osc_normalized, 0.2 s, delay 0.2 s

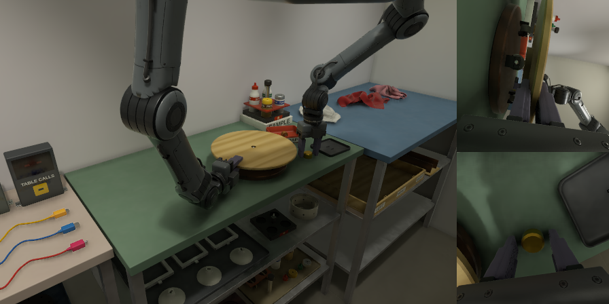R 321 -300 20, 0 0 -100, -18 -98 0, 50. L 290 11 64, 60 -80 1, -1 1 100, 14. Base. Camera -534 423 569, 81 -37 -45, -42 -91 1

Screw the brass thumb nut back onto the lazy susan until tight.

[0.000, 0.000, 0.000, 0.000, 0.000, 0.000, -0.06, 0.006, 0.001, -0.011, 0.015, 0.009, 0.000, 1.00, 0.000, 0.000, 0.000]
